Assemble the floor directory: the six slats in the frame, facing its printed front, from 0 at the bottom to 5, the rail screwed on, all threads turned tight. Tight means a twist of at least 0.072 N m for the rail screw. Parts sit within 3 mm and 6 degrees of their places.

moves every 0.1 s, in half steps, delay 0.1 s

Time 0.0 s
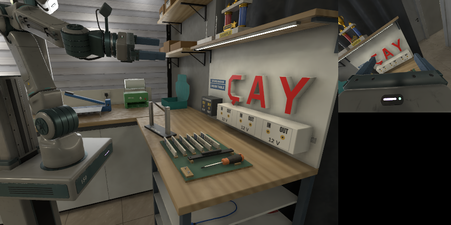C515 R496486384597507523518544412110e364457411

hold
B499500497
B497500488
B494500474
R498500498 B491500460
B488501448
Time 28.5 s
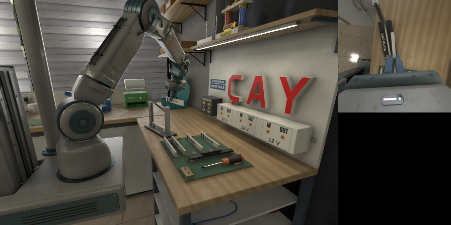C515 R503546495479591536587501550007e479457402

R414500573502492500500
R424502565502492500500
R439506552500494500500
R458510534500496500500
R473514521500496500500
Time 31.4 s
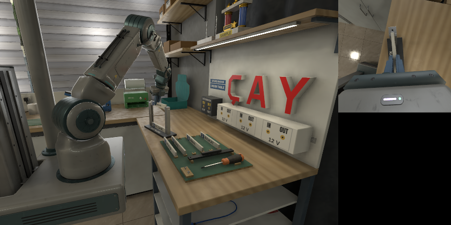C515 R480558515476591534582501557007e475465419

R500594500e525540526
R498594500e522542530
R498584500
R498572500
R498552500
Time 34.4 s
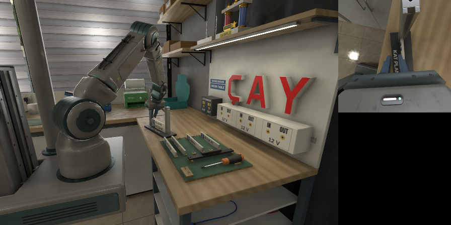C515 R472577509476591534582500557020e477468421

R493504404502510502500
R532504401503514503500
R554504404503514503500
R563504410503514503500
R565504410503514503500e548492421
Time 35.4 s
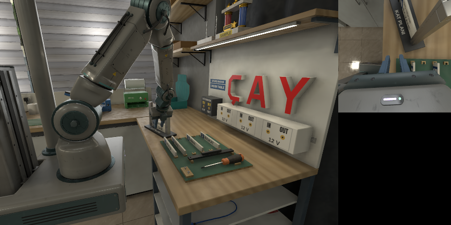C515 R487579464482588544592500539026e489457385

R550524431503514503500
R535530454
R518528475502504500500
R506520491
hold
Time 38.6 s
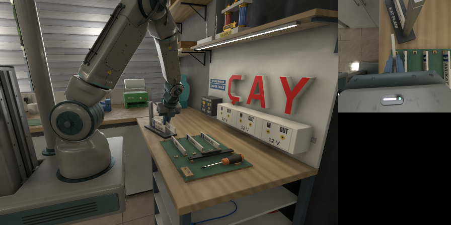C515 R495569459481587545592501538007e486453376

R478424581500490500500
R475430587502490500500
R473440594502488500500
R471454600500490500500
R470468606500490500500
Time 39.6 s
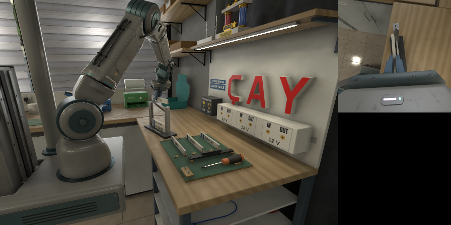C515 R482547507473587540584501555007e481459405

R491512533500496500500e504520530
R497514514
R499510506
hold
hold
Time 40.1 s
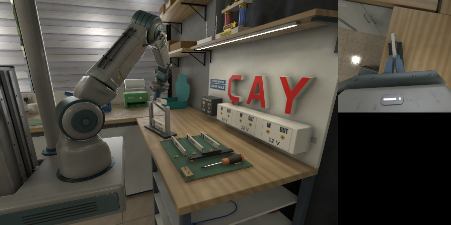C515 R479550516472587539582501557007e482464412

hold
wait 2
R500502500
R502506500
R502508500
R500508498
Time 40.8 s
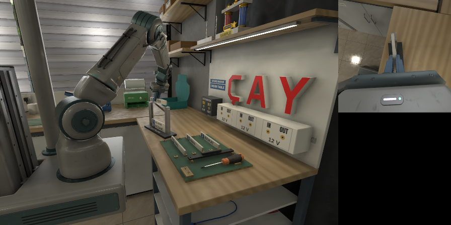C515 R479551516472587540582501557007e482465412

R500508498
R500510498
R500510500
R500510500
R500506500
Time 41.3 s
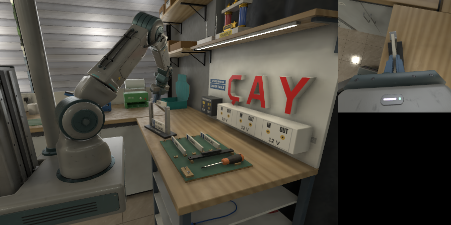C515 R479553516472587540582501557007e482466413

R500504500
hold
hold
hold
R500518500
R500540500
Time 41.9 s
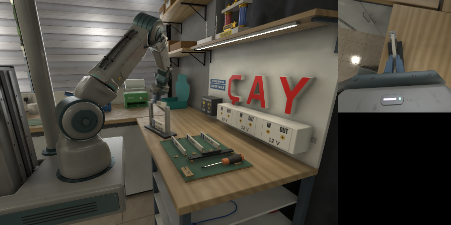C515 R479554516472587540582501557007e483466413

R500562500
R500572500
R498580500
R498578500
R498566500
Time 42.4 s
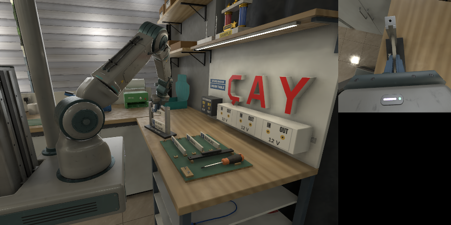C515 R479571516471587540582501557007e486472417

R500554500
R500538500
R500524500e511516505
R500512500
hold
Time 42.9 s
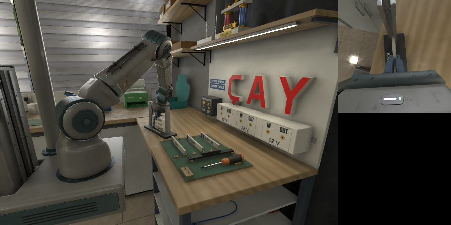C515 R479582515472587540582501557007e489478421

R500504500
hold
hold
R500500500
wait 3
R500500500500500500513
hold
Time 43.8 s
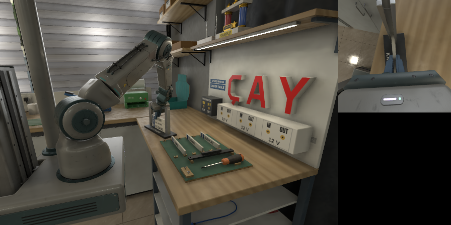C515 R479581515471587540582501557007e490479421

hold
hold
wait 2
R500476500
R503454503
R525440516
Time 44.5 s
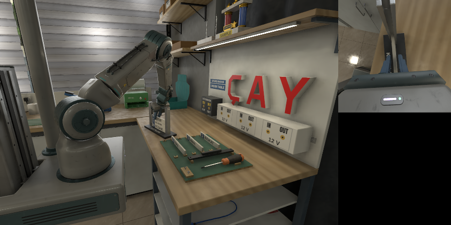C515 R479580516471587540582501557020e490478420

R552448534
R581470551
R594492548500500500506
R600506510500504500500
R600510467502510500500
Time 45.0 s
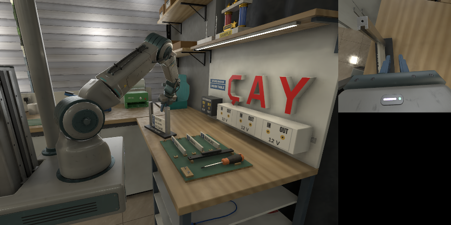C515 R493570524471587540582501557026e491482423

R593510431504514501500e550494441
R584512416506512501500
R577512413504512501500
R575514412504512501500
R575514412503512503500
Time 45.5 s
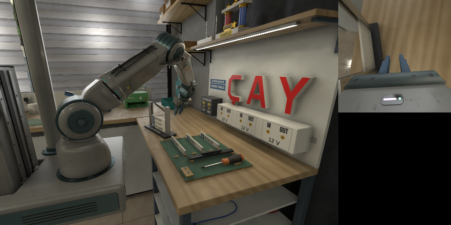C515 R516573509475586545587500549026e502482410

R579514411503512503500
R579512411503512503500
R577512413502512500500e532506429
R575516412502512500500e532510429
R575518412502510500500e529514435
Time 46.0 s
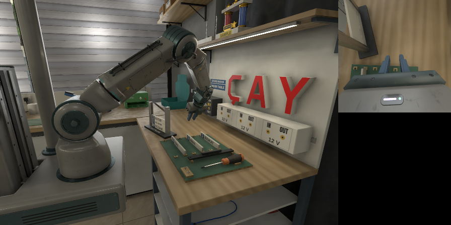C515 R536577487478584550592500539026e511481392

R569526419503510503500e525518442
R560532432503510503500e525524452
R541536454502508500500
R522532474
R508520492500502500500
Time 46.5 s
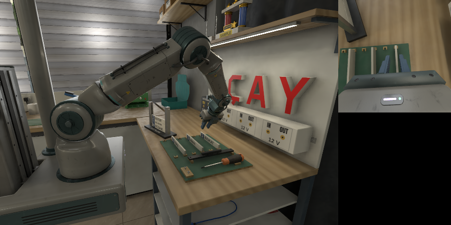C515 R552583468482582554595501531026e517486378

R503508497
hold
hold
hold
hold
R500516500
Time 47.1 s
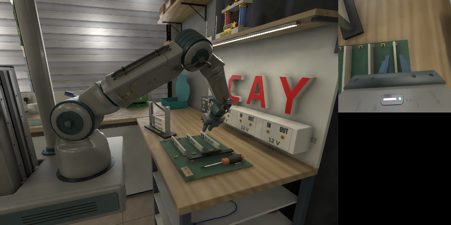C515 R553586467482582554595501530026e518488378

R500532500
R500542502
R502542502
R500536500
R500528500
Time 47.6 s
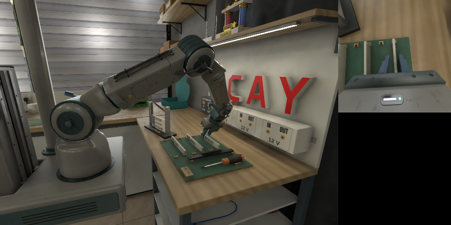C515 R553593467482582554595501530026e520492379

R500514500
hold
hold
R500500500500500500474
hold
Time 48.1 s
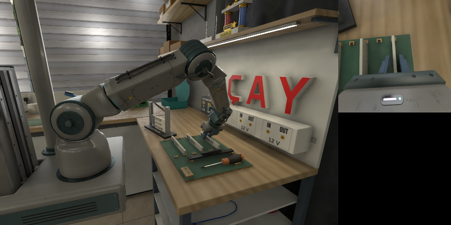C515 R553597467482582554595501530026e521495379

hold
hold
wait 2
R500476500
R498448500500498500500
R491420504500494500500
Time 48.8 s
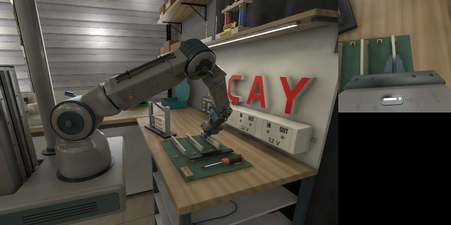C515 R553594467482582554595501530007e521494379

R477408513500492500500e472448496
R457410529500490500500
R436422541500490500500
R419434552500490502500
R414440557500490502500
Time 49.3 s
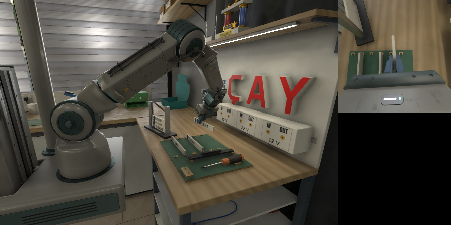C515 R543574473479582552593501537007e513481380

R413444558500490500500
R414446557500490500500
R412446556500492500500
R412446556500492500500
R411446558500490500500e462474531
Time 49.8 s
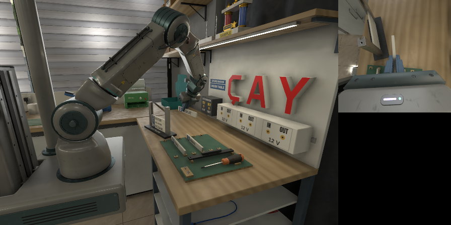C515 R521559488474583550590501544007e503470388

R413446558500490500500e464478531
R411452558500490500500e464482535
R408460562500492500500
R404472563500490500500
R406482561500490500500
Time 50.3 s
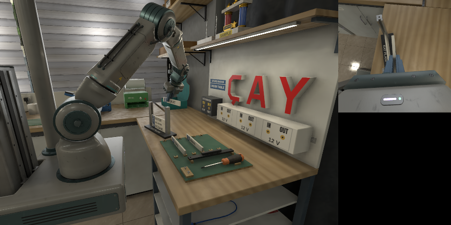C515 R498548503470583548586501551007e493464397

R416494555500492500500
R430504546502494500500
R452512532
R471514518500496500500
R488512508500498500500
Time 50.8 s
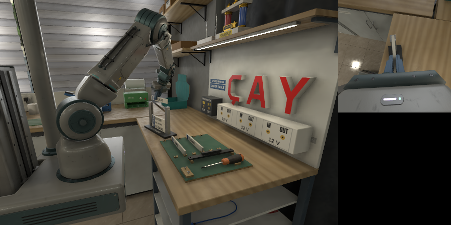C515 R480548515468583546583501556007e486465407

R495510503
R498506500
R500502500
R500500500
hold
hold
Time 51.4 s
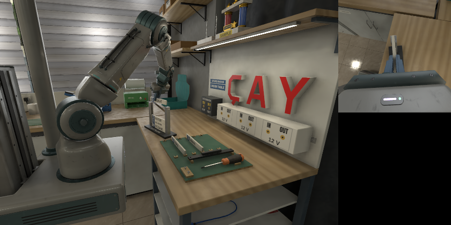C515 R479550516467583546582501557007e486466409

hold
R500502498
R500504498
R500508498
R500508500
R500510500
R500510500
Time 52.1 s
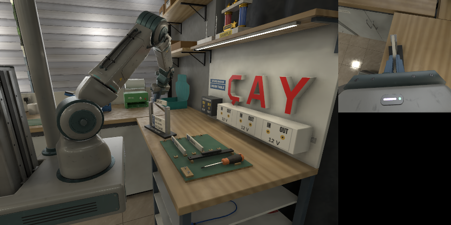C515 R479551516467583546582501557007e487466409

R500510498
R500508498
R500506500
hold
hold
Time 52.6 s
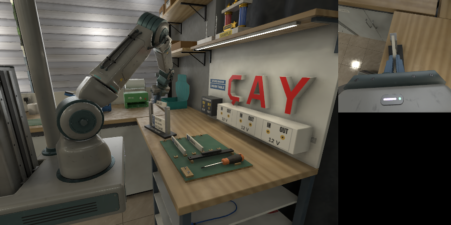C515 R479553516467583546582501557007e487467410

hold
R500520498
R500542498
R500566500e525532516
R500572500
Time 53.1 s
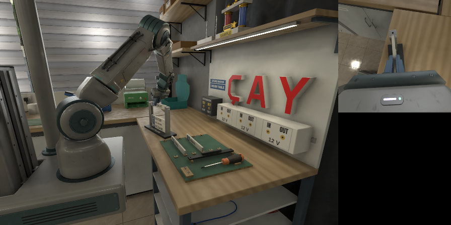C515 R479559516467583546582501557007e488469411

R500570500
R500558498
R500540500
R500526500
R500512500
